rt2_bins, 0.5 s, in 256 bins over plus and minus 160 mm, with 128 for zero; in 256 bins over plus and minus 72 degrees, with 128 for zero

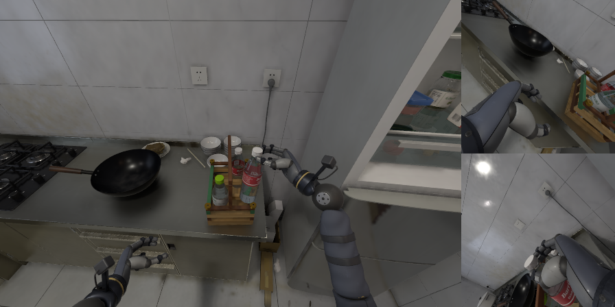R 547 -207 359, 50 87 0, 87 -50 0, 22, tips 15 28 124, 23 67 125, 6 64 125, -10 43 56, -22 42 50. L 427 152 133, 38 -77 -51, -81 -54 21, 57, tips 15 -11 125, 24 -82 126, 6 -83 126, -10 -40 66, -22 -39 59. Base. Head -13 39. Camera 135 -19 720, 76 -17 -63, -22 -98 0

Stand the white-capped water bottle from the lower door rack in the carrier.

0 145 158 127 128 128 128 235 128 128 128 128 128 128 128 128 128 128 128 128 128 128 128 128 128 128 128 128 128 104 128 128 128 128 128 128 128 128 128 128 128 128 128 128 128 128 128 128 128 128
